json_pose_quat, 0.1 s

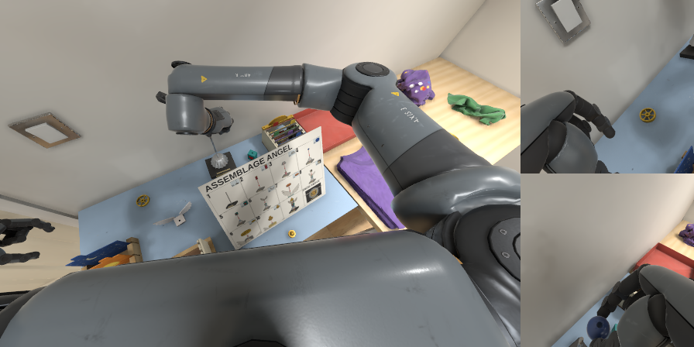R 536 96 245, 25 27 -93, 66 -75 -5, 12, tips 17 26 123, 25 64 125, 6 44 67, -13 42 60. L 240 539 220, 1 -16 -99, -100 -1 0, 28, tips 17 -16 124, 26 -76 125, 6 -44 74, -13 -40 67. Base. Head -7 61. Camera 115 -8 682, 48 -6 -88, -12 -99 0
{"right": {"position": [0.536, 0.096, 0.245], "rotation": [0.086, -0.921, -0.342, -0.166], "gripper": 0.012, "thumb": [0.017, 0.026, 0.123], "index": [0.025, 0.064, 0.125], "middle": [0.006, 0.044, 0.067], "ring": [-0.013, 0.042, 0.060]}, "left": {"position": [0.240, 0.539, 0.220], "rotation": [0.055, 0.708, -0.701, 0.058], "gripper": 0.028, "thumb": [0.017, -0.016, 0.124], "index": [0.026, -0.076, 0.125], "middle": [0.006, -0.044, 0.074], "ring": [-0.013, -0.040, 0.067]}, "base": [0.000, 0.000, 0.000], "head": [-0.118, 1.068]}

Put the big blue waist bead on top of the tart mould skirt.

{"right": {"position": [0.540, 0.108, 0.243], "rotation": [0.088, -0.920, -0.342, -0.172], "gripper": 0.000, "thumb": [0.018, 0.030, 0.122], "index": [0.025, 0.060, 0.124], "ring": [-0.014, 0.042, 0.060]}, "left": {"gripper": 0.027, "middle": [0.006, -0.044, 0.075], "ring": [-0.013, -0.040, 0.066]}}
